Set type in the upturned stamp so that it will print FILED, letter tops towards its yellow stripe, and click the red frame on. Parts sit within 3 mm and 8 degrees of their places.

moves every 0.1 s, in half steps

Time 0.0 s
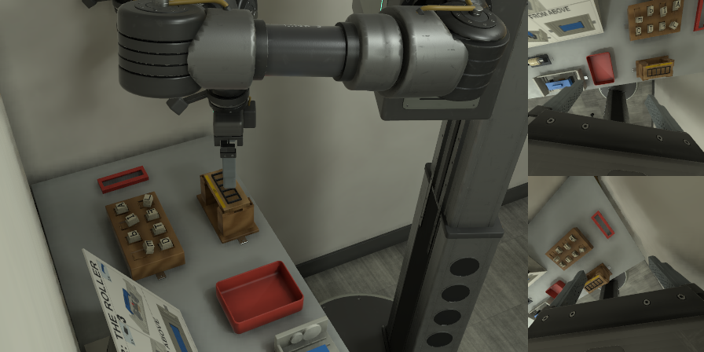C543 R436704553500600500496500600110e476593528 L488698469500600500496500600110e473606415

hold
B499500503
B498500510
B497500520
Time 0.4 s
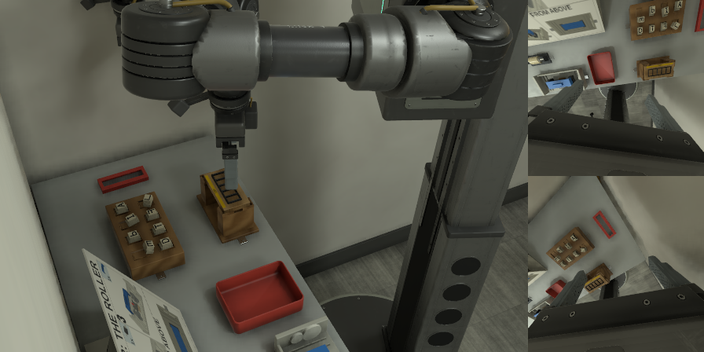C543 R436705551500600500494500600110e476593527 L490698467500600500494500600110e474606414

R502498496 B495500530
L502500496 B493500539
B491500547
B489500555
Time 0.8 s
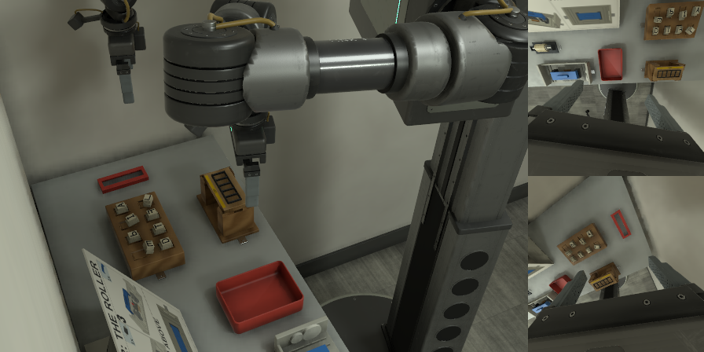C543 R434705532500600500482500598110e477593515 L498698456500600500482500598110e487606403

R502500498 L504498498 B488499562
B487499569
B487499573
R502498498 B486499576
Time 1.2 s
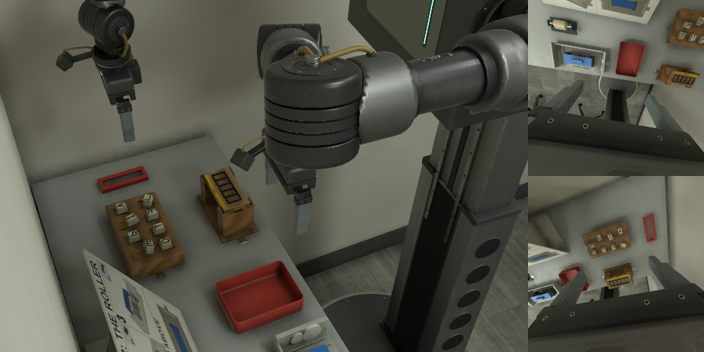C543 R436705500500600500461500592110e482593494 L515698440500600500461500592110e515606387

B485499578
B485499580
B485499581
B485499579
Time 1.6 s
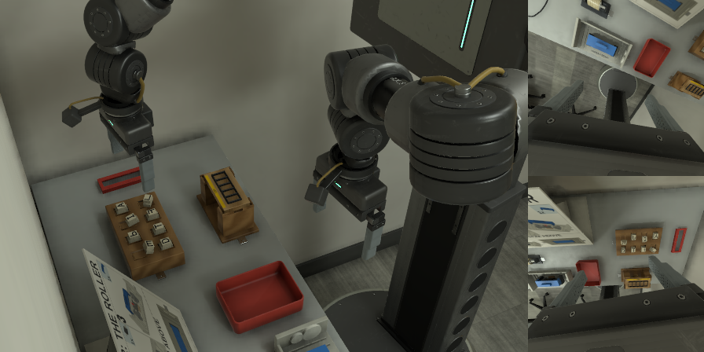C543 R447704466500600500440500580110e493593471 L538698427500600500440500580110e551606375

B486499575
B487499572
B487499568
R498500502 B488499561
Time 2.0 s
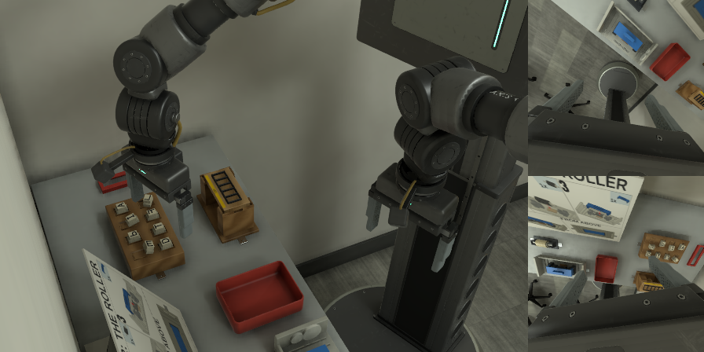C543 R463705439500600500424500565110e507593454 L560698420500600500424500565110e585606373

B490499554
L498500502 B492499545
R496502502 B493499537
B495499528
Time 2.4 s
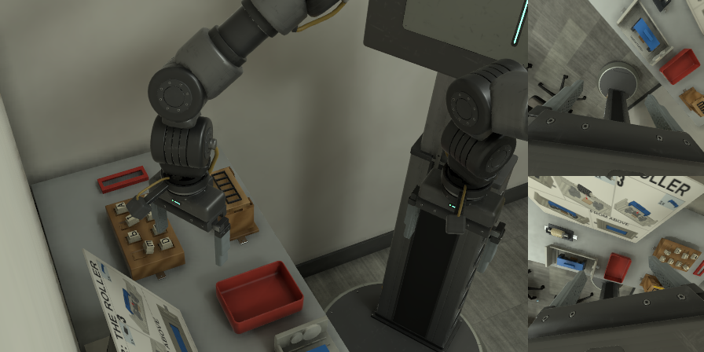C543 R476704425500600500416500555110e518593444 L575698419500600500416500555110e607606375

R496502502 B496500519
B498500509
R498500502 L498500502
hold
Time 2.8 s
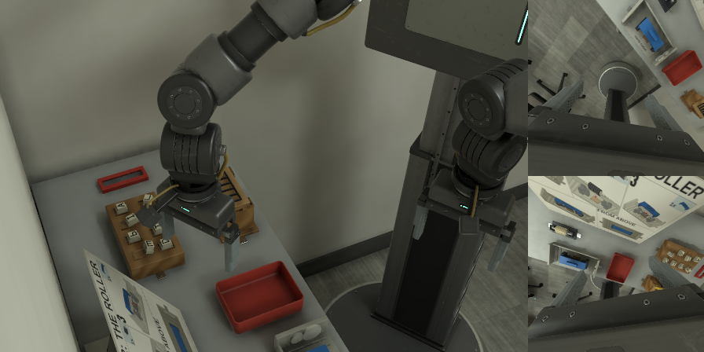C543 R478704423500600500415500553110e521593442 L577698419500600500415500553110e612606376

hold
hold
hold
R497506512500510500460
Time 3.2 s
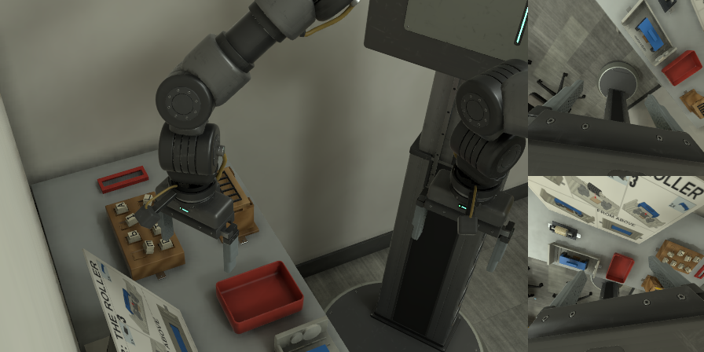C543 R478705423500600500415500553110e521593442 L577698419500600500415500553110e612606376

R489518529500522500460e496516496
R477536554500540500460e486530495
R467552575500558500460e462530502
R460562592500570500460
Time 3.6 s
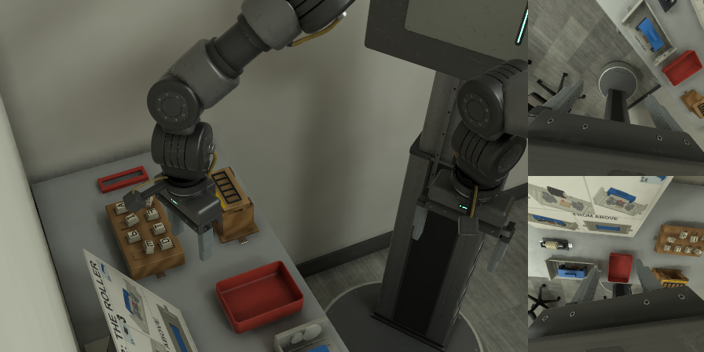C543 R473713434500600500436500577056e517598442 L577698419500600500415500553110e612606376

R457566600500576500470
R457568604500578500500e433554512
R457568604500578500500e445570509
R457568602500578500500e449580511
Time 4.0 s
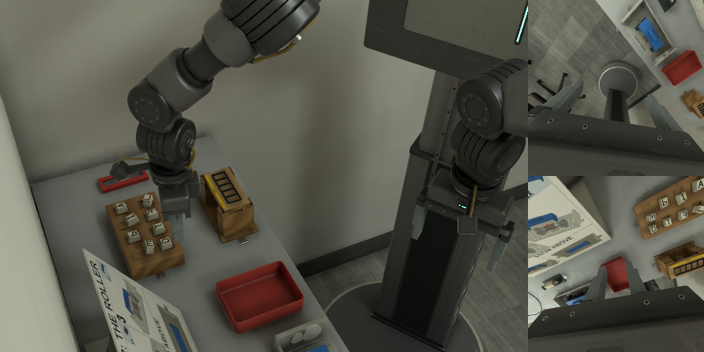C543 R464726455500600500485500599033e504608444 L577698419500600500415500553110e612606376

R459566602500578502500e451594517
R457568602500580502500e452598523
R457568602500578500500e451602531
R457568604500578500500e446600541
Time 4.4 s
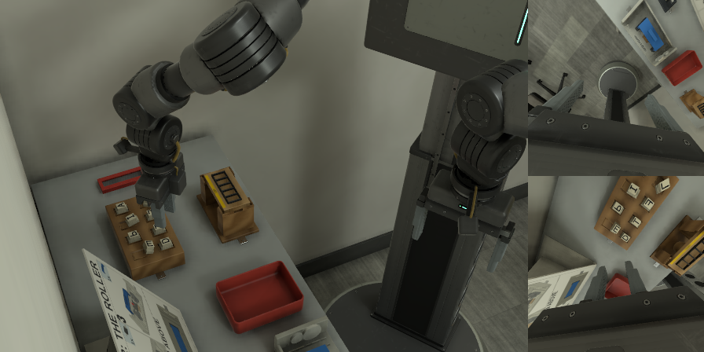C543 R456740475500600500538500592033e494627448 L577698419500600500415500553110e612606376

R457568604500578500500e444592549
R457568602500578500500e439582560
R459568600500578500500
R464564588500568502500e448566565
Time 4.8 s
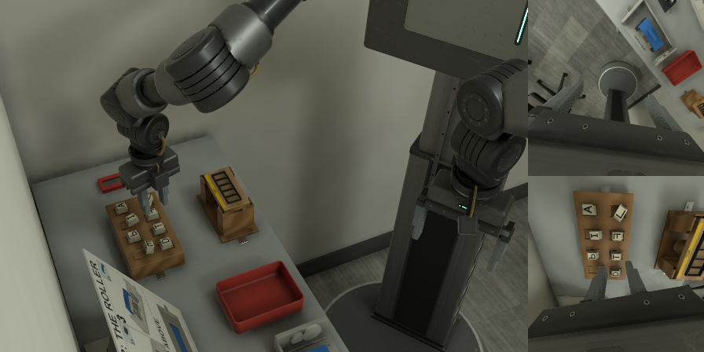C543 R447754495501600500580499560033e482643460 L577698419500600500415500553110e612606376

R472558569500552502500e465560555
R484544542500532502500e481544538
R494528519498516500500e490524523
R498512504
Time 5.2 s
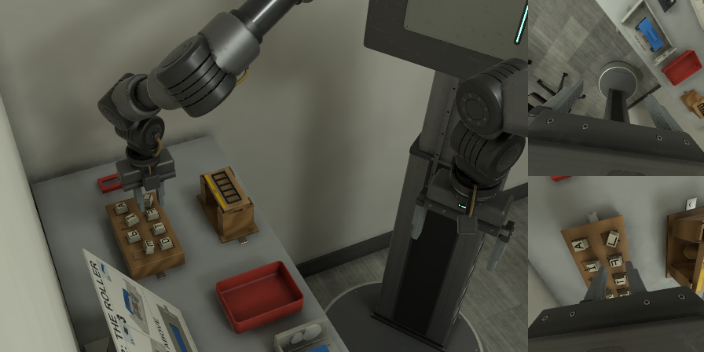C543 R444762503500600500591500542033e476653468 L577698419500600500415500553110e612606376

hold
R500500500
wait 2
R500512502e510518501
R500524502e516534505
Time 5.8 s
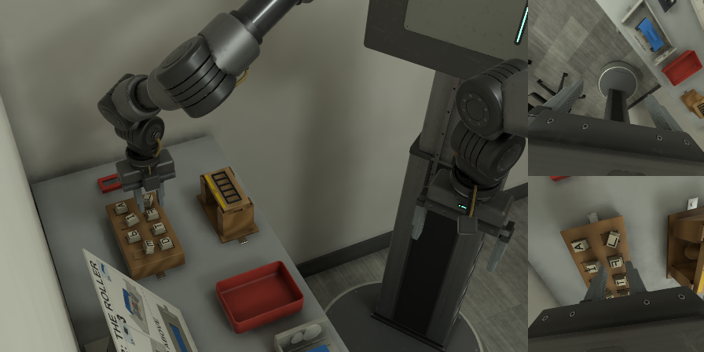C543 R444763503500600499591500542033e477654469 L577698419500600500415500553110e612606376

R500530502
R500526500
R500516500
hold
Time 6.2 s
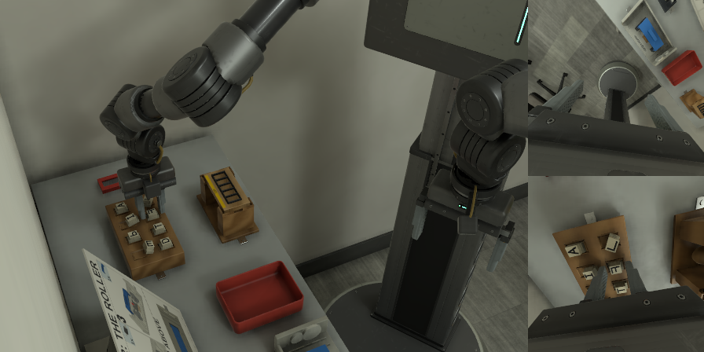C543 R444768503500600500591500542033e478659471 L577698419500600500415500553110e612606376

hold
R500498500500502500467
hold
R500500500500500500500
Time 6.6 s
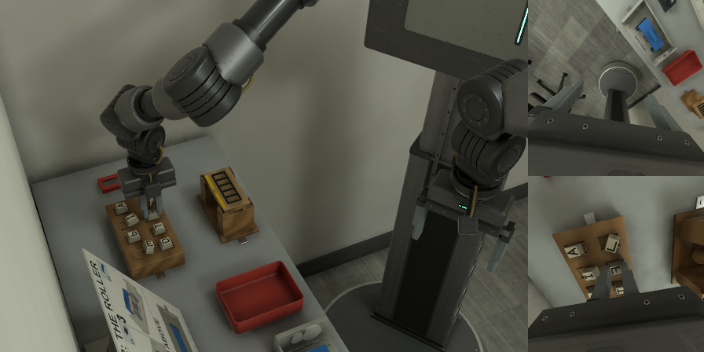C543 R444768503500600500591500542019e478659471 L577698419500600500415500553110e612606376

hold
hold
hold
R500484500
R502464502
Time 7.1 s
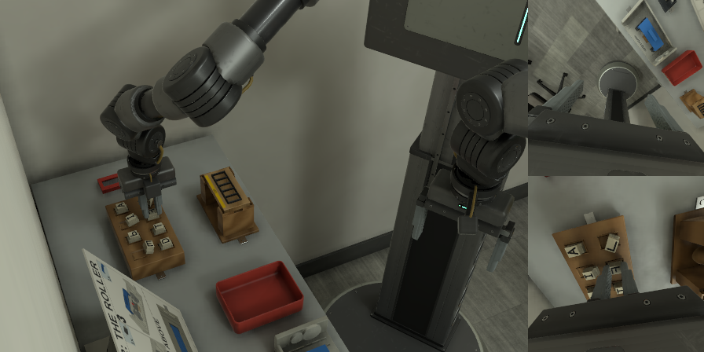C543 R444767503500600499591500542018e478659470 L577698419500600500415500553110e612606376

R504434504
R513412507
R532414517
R555436529
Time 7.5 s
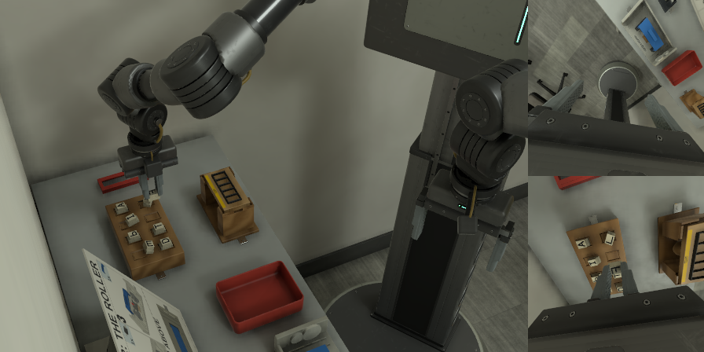C543 R446752505500600499591501542018e479650465 L577698419500600500415500553110e612606376

R578464543e511488485
R591486552
R598498557
R598500557
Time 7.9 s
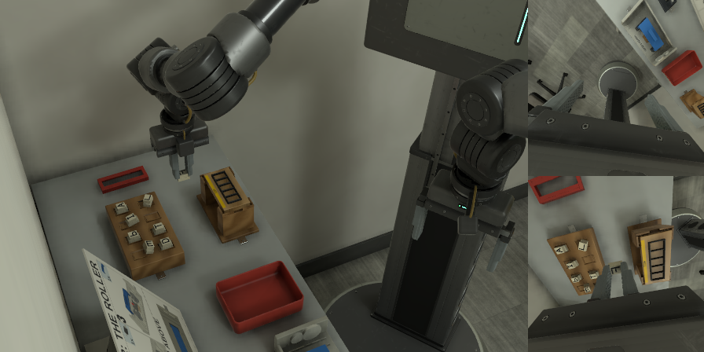C543 R463747514500600499591500542018e481651463 L577698419500600500415500553110e612606376

R589500552502500500500
R576500543
R553500529
R532502517
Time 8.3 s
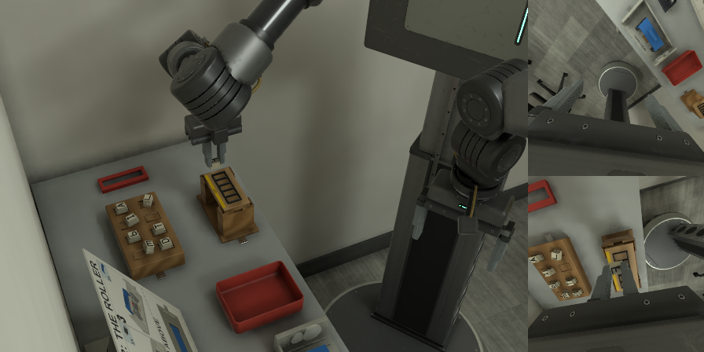C543 R478747523500600500591500542018e482657466 L577698419500600500415500553110e612606376

R513510507
R504522502
R500530500
R500532500
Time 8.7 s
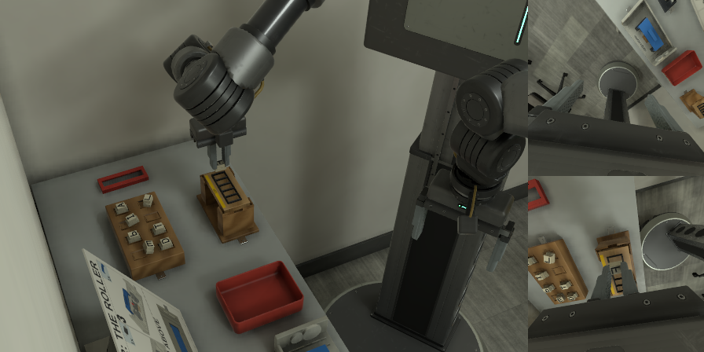C543 R480751524500600500591500542018e484660466 L577698419500600500415500553110e612606376

R500522500
hold
hold
hold
R500502502
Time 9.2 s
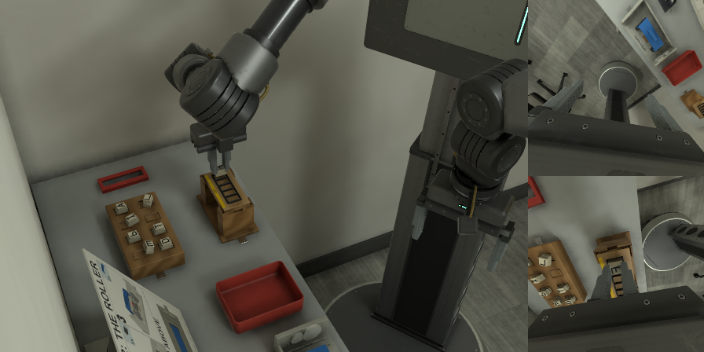C543 R480754524500600500591500542018e485662466 L577698419500600500415500553110e612606376

R500506502500498500500
R500508500
R500510500500498500500e500502502
R500510500
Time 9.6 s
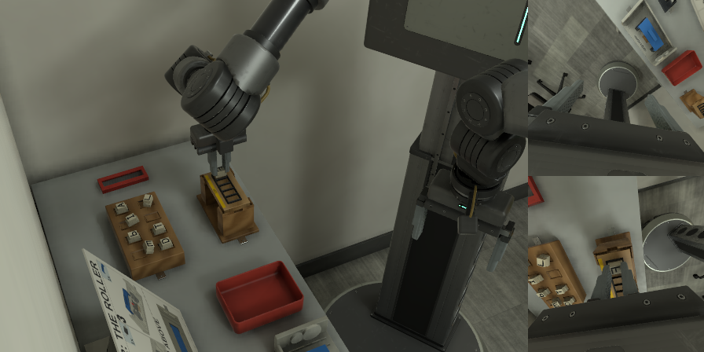C543 R480755524500600500590500543018e486663467 L577698419500600500415500553110e612606376

R500510500
R500508500
hold
hold
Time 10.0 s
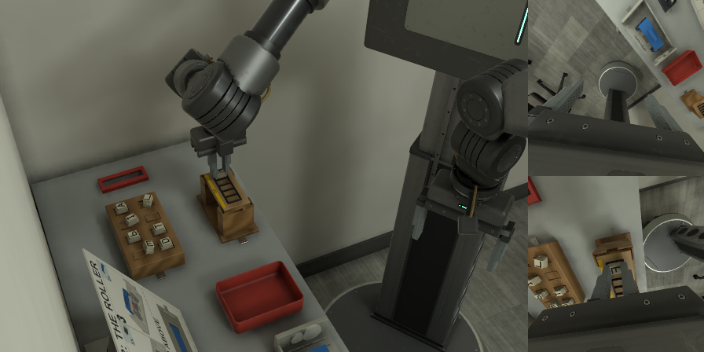C543 R480757524500600500590500543018e486664467 L577698419500600500415500553110e612606376

R500500500500500500515
hold
hold
hold
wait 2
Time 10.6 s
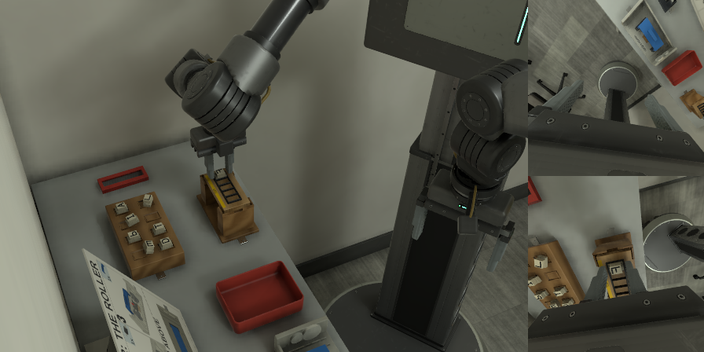C543 R480757524500600500590500543033e486664467 L577698419500600500415500553110e612606376

R500486500
R500474500
R498470498
R491480495
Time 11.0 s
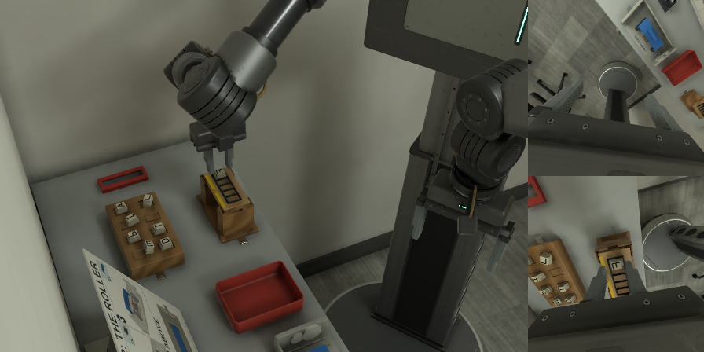C543 R480752524500600500590500543033e484661466 L577698419500600500415500553110e612606376

R468488485500498500500
R445496471500496500500
R422498457500494500500
R403500449500494500500
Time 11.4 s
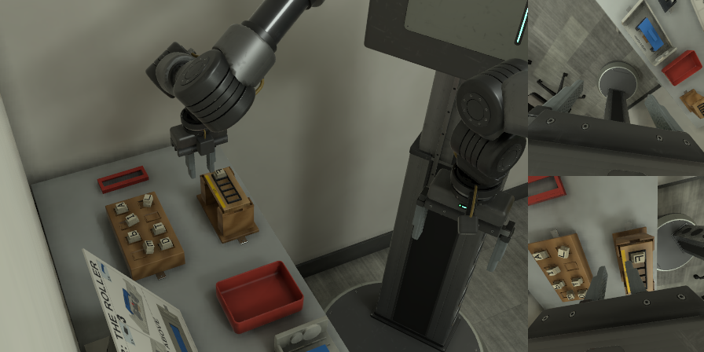C543 R468751517500600500589500546033e484657464 L577698419500600500415500553110e612606376

R392500442500494500500
R390500442500494500500e476468502
R392500442500492502500e473472509
R395504445500492502500
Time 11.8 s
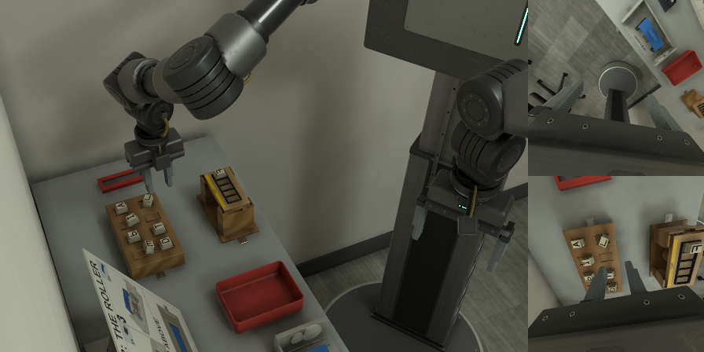C543 R446752505500600500587500550033e479651465 L577698419500600500415500553110e612606376

R409526452
R428546460498496502500
R456552476
R479544488
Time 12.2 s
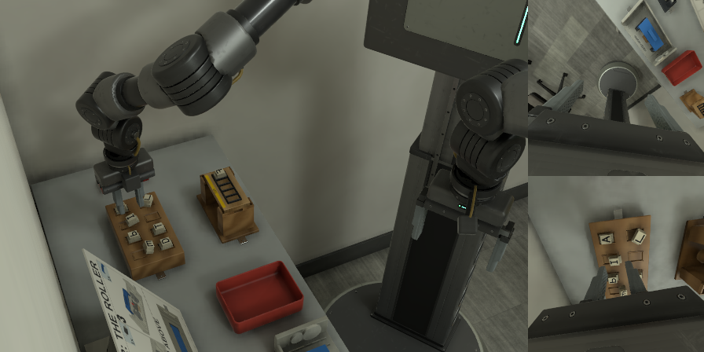C543 R433760499500600500585500552033e475653471 L577698419500600500415500553110e612606376

R496526496
hold
hold
hold
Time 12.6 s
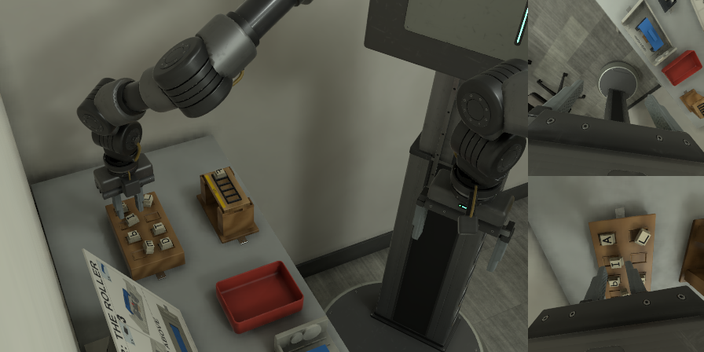C543 R433762498499600500585501552033e475656472 L577698419500600500415500553110e612606376

R500502502
R500504502501500494500
R500506500505502484500
R500510500508504477500
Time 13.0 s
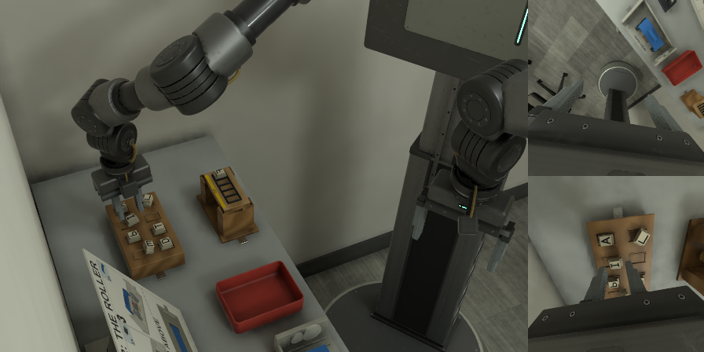C543 R433763498506600502586494551033e473656474 L577698419500600500415500553110e612606376

R500516500508504477500
R500520502506502481500
R500520502
R500514500
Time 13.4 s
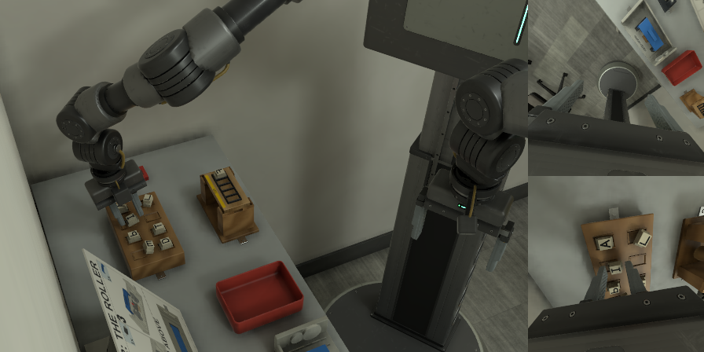C543 R433767499517598506585483550033e467659483 L577698419500600500415500553110e612606376

R502508500
R502502500
hold
R500500500500500500467
